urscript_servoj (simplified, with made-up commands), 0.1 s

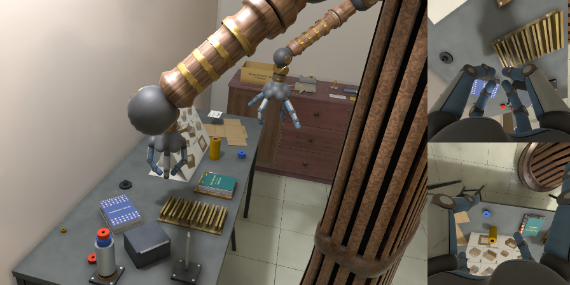R joints 58 83 -134 115 61 -55 -16, 497 -304 261, 0 0 -100, 8 100 0, 119, tips 0 -69 179, 146 0 158, 0 69 179, -146 0 157. L joints 68 51 -117 100 44 -76 99, 538 270 173, 1 1 -100, -62 -78 -2, 27, tips 0 23 179, 23 0 179, 0 -24 179, -23 0 179. Torso joints 710. Base. Camera -338 946 878, 61 -64 -46, -69 -72 7
right: servoj([1.0101, 1.4470, -2.3300, 2.0030, 1.0599, -0.9629, -0.2850])
right: rq_move(100)
right: set_thumb([0.000, -0.069, 0.179])
right: set_index([0.146, 0.000, 0.158])
right: set_middle([0.000, 0.069, 0.179])
right: set_ring([-0.146, 0.000, 0.157])
left: servoj([1.1867, 0.8837, -2.0363, 1.7432, 0.7712, -1.3320, 1.7269])
left: rq_move(219)
left: set_thumb([0.000, 0.023, 0.179])
left: set_index([0.023, 0.000, 0.179])
left: set_middle([0.000, -0.024, 0.179])
left: set_ring([-0.023, 0.000, 0.179])
set_torso([0.710])
set_base([0.000, 0.000, 0.0000])

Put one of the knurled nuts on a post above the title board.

left: servoj([1.2045, 0.9712, -2.0475, 1.6836, 0.8556, -1.2465, 1.4777])
left: set_ring([-0.024, 0.000, 0.179])
set_base([0.000, 0.000, -0.0003])
